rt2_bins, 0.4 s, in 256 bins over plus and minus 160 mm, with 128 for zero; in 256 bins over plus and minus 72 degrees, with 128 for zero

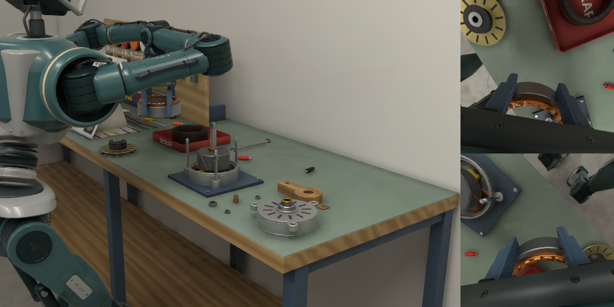R 345 -28 1029, -2 -4 -100, -83 56 -1, 57. L 420 82 1033, 3 3 -100, 82 -58 1, 57. Base. Camera -467 -1500 1412, 56 77 -29, 81 -59 0

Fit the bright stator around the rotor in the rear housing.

0 140 67 146 128 128 128 126 140 66 146 128 128 128 126 128 128 128
